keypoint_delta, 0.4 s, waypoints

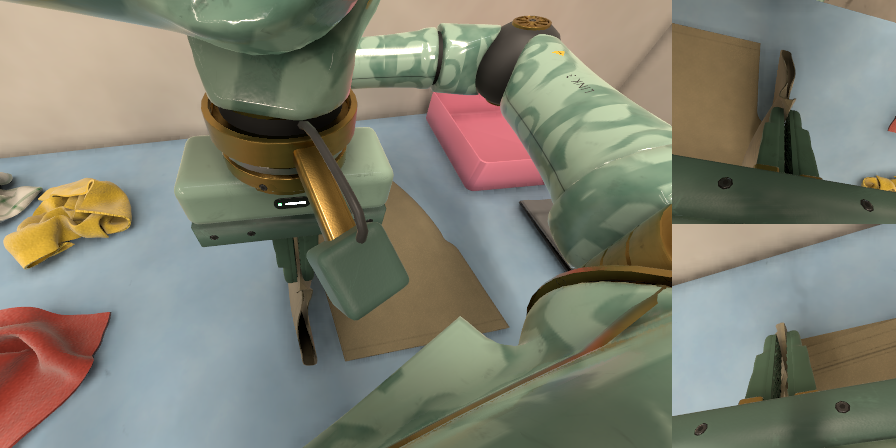R -93 330 532, -13 77 63, 99 3 17, 8. L -33 216 121, -5 100 -1, -98 -6 -17, 3. Base. Head -35 52. Camera 484, 0 79 61, 100 0 0

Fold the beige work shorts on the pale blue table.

R551513506492495503482498502 L551504509498500499489501498 B500500500
